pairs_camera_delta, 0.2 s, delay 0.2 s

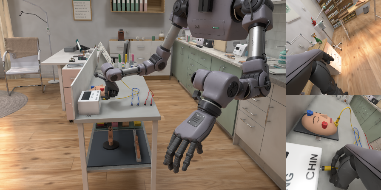R -230 33 1504, -21 97 10, 33 -2 95, 0, tips 14 38 108, 21 53 110, 5 45 64, -12 43 56, -28 40 52. L 119 174 648, -1 94 33, 84 -17 52, 96, tips 15 12 123, 26 -105 124, 5 -106 125, -16 -106 122, -40 -102 103. Base. Camera 559, 1 -94 -33

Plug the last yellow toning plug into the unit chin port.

R: position x=-1 y=+0 z=-1 rotation rx=+0.0 ry=-0.1 rz=+0.1 grip=+1 thumb thumb_x=+2 thumb_y=+7 thumb_z=-3 index index_x=-1 index_y=-7 index_z=-4 middle middle_x=+0 middle_y=-1 middle_z=-1 ring ring_x=+0 ring_y=+0 ring_z=-1 little little_x=+0 little_y=+0 little_z=-1 | L: position x=+0 y=+0 z=+0 | base forward=+0 left=+0 turn_left=+0.0
